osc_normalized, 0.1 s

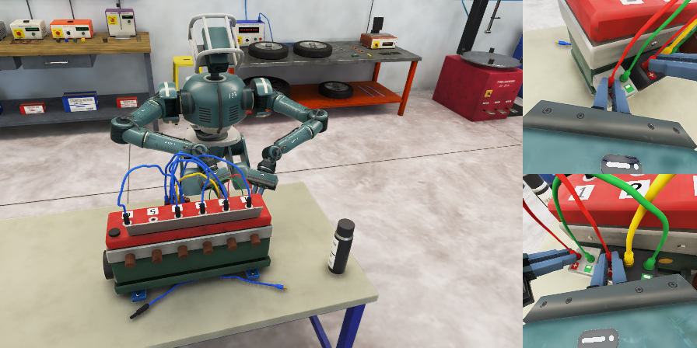R 599 -63 167, 75 32 -57, 38 -92 -1, 9. L 600 35 148, 65 -51 -57, -61 -80 1, 9. Base. Camera 1606 -260 954, -80 25 -54, 27 96 5

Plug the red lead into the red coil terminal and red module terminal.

[0.000, 0.000, 0.000, 0.000, 0.000, 0.000, 1.00, 0.000, 0.000, 0.000, 0.000, 0.000, 0.000, 1.00, 0.000, 0.000, 0.000]
